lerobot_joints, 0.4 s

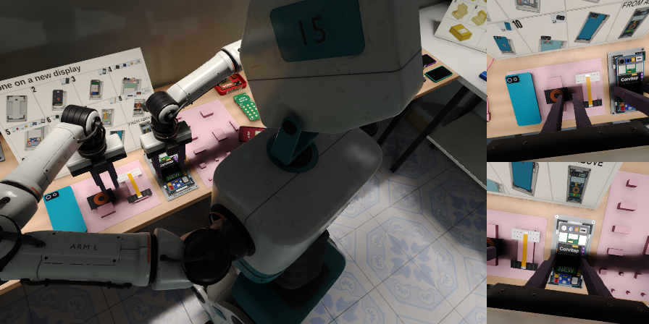R joints 103 -2 -105 89 -76 76 -81, 385 80 851, 0 0 -100, -21 -98 0, 62. L joints 113 53 -114 110 -79 81 -138, 429 250 880, 0 0 -100, -21 -98 0, 22. Torso joints 288. Base. Camera -91 364 1665, 35 -47 -81, -69 -71 12
{"right_j1.pos": 103.4, "right_j2.pos": -2.0, "right_j3.pos": -104.6, "right_j4.pos": 88.5, "right_j5.pos": -75.5, "right_j6.pos": 75.5, "right_j7.pos": -81.0, "right_grip.pos": 49, "left_j1.pos": 113.2, "left_j2.pos": 52.9, "left_j3.pos": -114.0, "left_j4.pos": 110.4, "left_j5.pos": -78.5, "left_j6.pos": 80.6, "left_j7.pos": -138.2, "left_grip.pos": 17, "t1.pos": 287.6, "forward.pos": 0.0, "left.pos": 0.0, "turn_left.pos": 0.0}

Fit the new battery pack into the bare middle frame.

{"right_j1.pos": 103.7, "right_j2.pos": -1.9, "right_j3.pos": -104.3, "right_j4.pos": 88.5, "right_j5.pos": -75.2, "right_j6.pos": 75.9, "right_j7.pos": -81.1, "right_grip.pos": 49, "left_j1.pos": 113.1, "left_j2.pos": 52.8, "left_j3.pos": -114.0, "left_j4.pos": 110.5, "left_j5.pos": -78.6, "left_j6.pos": 80.6, "left_j7.pos": -138.0, "left_grip.pos": 14, "t1.pos": 287.5, "forward.pos": 0.1, "left.pos": 0.2, "turn_left.pos": 0.0}
